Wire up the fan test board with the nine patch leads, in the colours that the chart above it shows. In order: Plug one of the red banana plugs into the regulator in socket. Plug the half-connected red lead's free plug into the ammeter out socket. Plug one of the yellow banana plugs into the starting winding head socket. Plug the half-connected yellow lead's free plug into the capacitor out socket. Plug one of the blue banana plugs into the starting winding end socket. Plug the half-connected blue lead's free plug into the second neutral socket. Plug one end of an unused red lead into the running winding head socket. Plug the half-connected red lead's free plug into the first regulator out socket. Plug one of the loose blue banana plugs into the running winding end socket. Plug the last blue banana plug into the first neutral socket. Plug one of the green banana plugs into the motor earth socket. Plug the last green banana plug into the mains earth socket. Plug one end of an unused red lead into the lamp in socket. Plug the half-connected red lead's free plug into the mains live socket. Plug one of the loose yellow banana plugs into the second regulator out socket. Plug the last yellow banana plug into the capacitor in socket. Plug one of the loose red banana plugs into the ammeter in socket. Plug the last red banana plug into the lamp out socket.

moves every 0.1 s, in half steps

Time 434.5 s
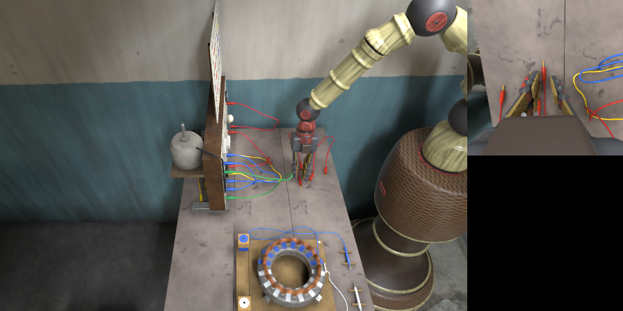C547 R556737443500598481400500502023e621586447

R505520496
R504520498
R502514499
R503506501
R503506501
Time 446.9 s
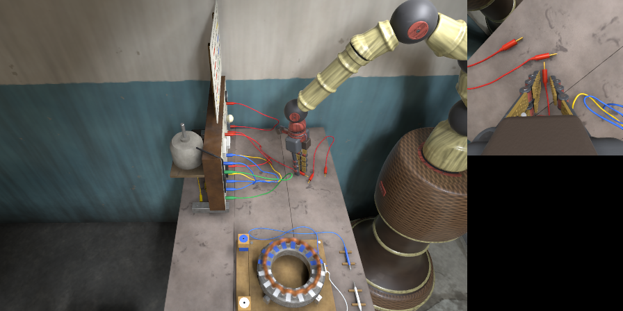C547 R557741453515598488435501424021e614592450

hold
hold
hold
hold
R504482498
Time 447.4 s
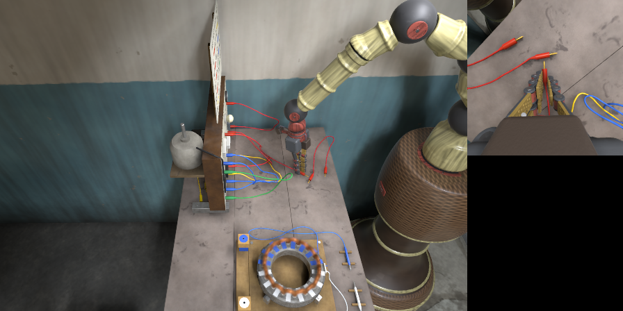C547 R557742453515598488435500424010e614592450

R504460498500504500500
R502426499500524500500
R503404497500544500500
R503400497500560500500
R502412495499570498500
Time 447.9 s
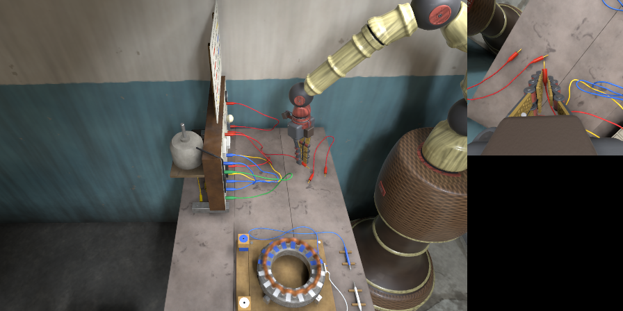C547 R557723452510598485416500445009e625582449

R500422494499574498500
R498424494499576498500
R495426493499576498500
R488428492499574498500
R481436490499574498500
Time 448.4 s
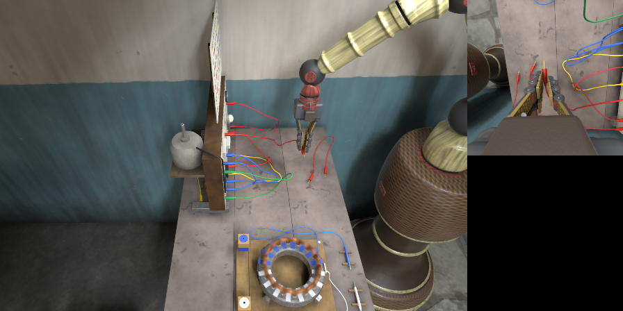C547 R555704450499598482401501512009e639572447

R470444491499574498500
R455450490497574499500
R444458490497576497500
R430468487497576497500
R419476486497576497500
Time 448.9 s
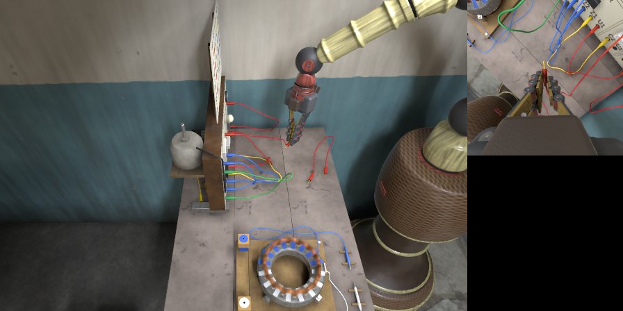C547 R544693448491598485427504568009e639570445

R405482485495576498500
R399488485493574499500
R397492486494570500500
R400496487494564502500
R408502492494548502500
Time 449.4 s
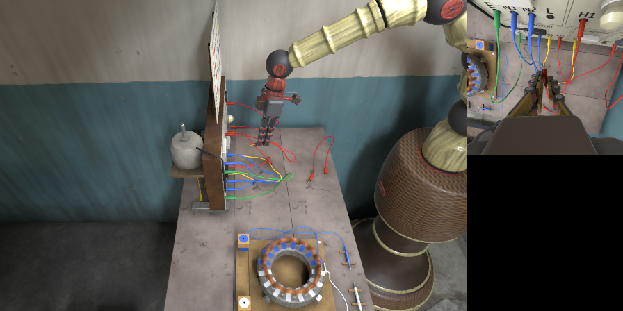C547 R515690443485598490491509599009e622578443

R419510496497528503500
R438510502499512503500
R456504503
R475498502
R490498502
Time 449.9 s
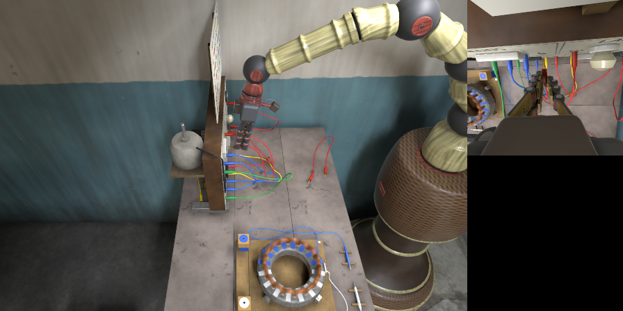C547 R499693442483598491504510599009e610586443

R496496502
hold
hold
hold
hold
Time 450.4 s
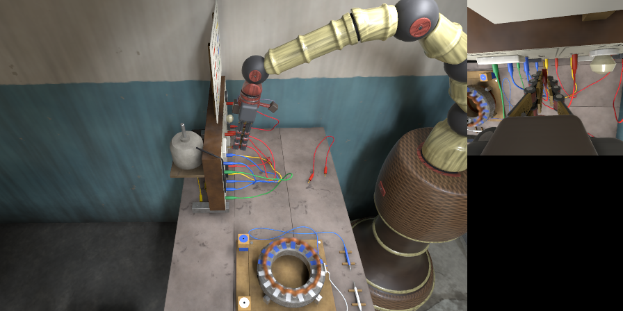C547 R498693442482598491503510599009e610587443

hold
R505496502
hold
hold
hold
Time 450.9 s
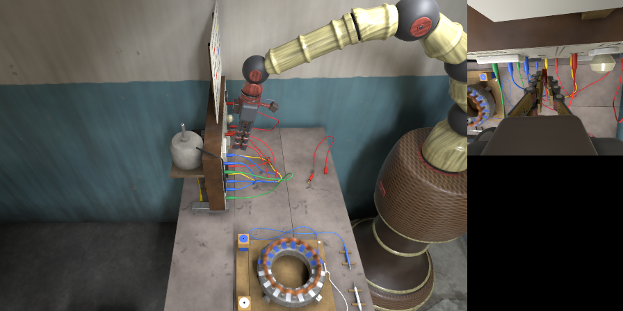C547 R498692442482598491503510599009e610587443

R496496500500502500500
R490494497
R491494499500502500500
R492496501
R492496501
